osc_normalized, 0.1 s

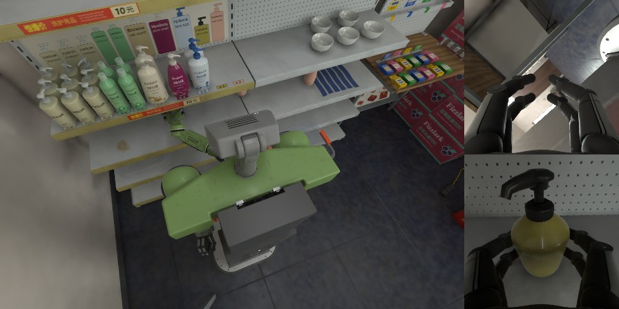R 760 173 785, 92 -1 -38, -1 -100 1, 71, tips 18 -45 147, 18 42 146, -18 43 146, -18 -45 147. L -67 235 452, -97 14 -19, 4 -71 -71, 20, tips 18 18 146, 18 -18 147, -18 -18 147, -18 18 147. Base. Camera -208 134 1863, 44 -16 -88, -35 -94 0

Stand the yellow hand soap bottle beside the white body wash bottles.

[-0.098, 0.000, 0.022, 0.000, 0.000, 0.000, 0.11, 0.000, 0.000, 0.000, 0.000, 0.000, 0.000, 0.000, 0.000, 0.000, 0.000, 0.000, 0.000, 0.000, 0.000, 0.000, 0.000, 0.000, 0.000, 0.69, 0.000, 0.000, 0.000, 0.000, 0.000, 0.000, 0.000, 0.000, 0.000, 0.000, 0.000, 0.000, 0.000, 0.000, 0.000]
